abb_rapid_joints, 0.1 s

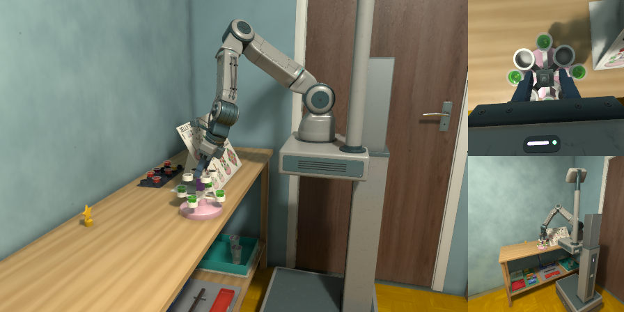R joints -11 50 51 120 -92 54 -55, 415 339 146, 41 -1 -91, 0 -100 1, 42. Torso joints 600. Base. Camera -35 1408 525, 28 -92 -27, -96 -29 0
MoveAbsJ [-11.5,50.2,51.5,120.1,-92.0,53.5,-55.1], vmax, fine, tool0;
g_MoveTo 42.3;
Set_torso [599.6];
Set_base [0.0,0.0,0.0];

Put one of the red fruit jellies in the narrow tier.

MoveAbsJ [-10.3,47.2,53.4,120.1,-88.1,53.6,-58.2], vmax, fine, tool0;
